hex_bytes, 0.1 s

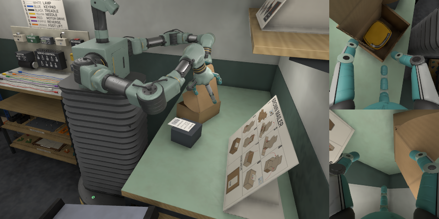R 225 432 944, 44 85 29, -14 -25 96, 124, tips 0 -69 147, 63 34 146, -61 35 147. L 223 461 1192, -16 85 -50, -89 -34 -29, 69, tips 0 27 147, 67 -33 151, -23 -13 146. Base. Camera 645, 0 49 87, 100 -1 0

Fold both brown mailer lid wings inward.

7F87C57C18008008004068008148037D47E37FF8287E48038077DD7F080080080083E800800800800800800800800800800800800
